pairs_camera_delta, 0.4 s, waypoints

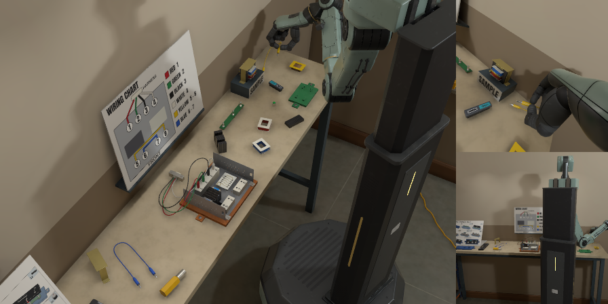R 192 -393 2262, -25 75 62, -95 -32 1, 0, tips 22 44 128, 25 65 130, 8 54 78, -14 51 69. Base. Camera 1472, 0 -69 -73

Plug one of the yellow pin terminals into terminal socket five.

position x=+3 y=-41 z=-61 rotation rx=+15.7 ry=-6.9 rz=+2.6 grip=+1 thumb thumb_x=+1 thumb_y=+5 thumb_z=-3 index index_x=+1 index_y=-6 index_z=-3 middle middle_x=+0 middle_y=+0 middle_z=-2 ring ring_x=+0 ring_y=+0 ring_z=-1 | base forward=+0 left=+0 turn_left=+0.0
